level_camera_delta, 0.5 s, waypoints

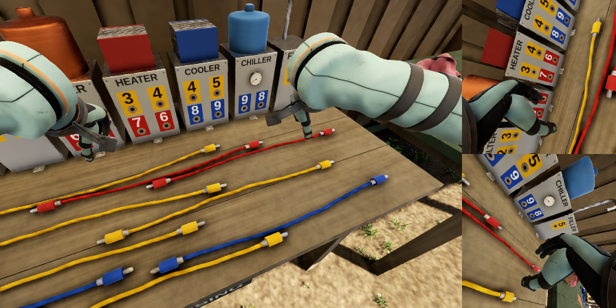R 164 272 359, 34 94 6, -4 -5 100, 49, tips 13 8 105, 18 70 105, 3 71 105. L -263 261 283, -35 94 3, 4 5 -100, 49, tips 13 -8 105, 18 -70 106, 4 -71 105. Base. Head 0 27. Camera 392, 0 71 70, 100 0 0

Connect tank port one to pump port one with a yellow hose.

R491528514500498500481t500511500i500488500m500488500 L506541500500498500481t500489500i500512500m500512500 B500500500 E500500
